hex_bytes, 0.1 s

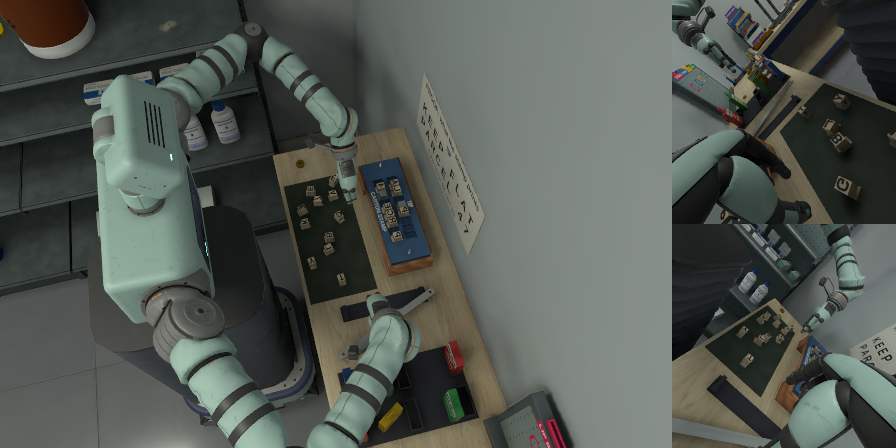R 36 1143 356, 0 100 0, -16 0 99, 60, tips 13 -11 103, 13 88 104, 5 36 63. L -23 1213 703, 1 100 1, -26 -1 97, 16, tips 13 -19 105, 13 -60 105, 5 -36 62. Base. Camera 1321, -4 89 45, 100 4 0

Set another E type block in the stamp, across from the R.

8008008008008008004138008008008008008008008008008B38188018007FBA01CCA800800800800800800800800800800800800
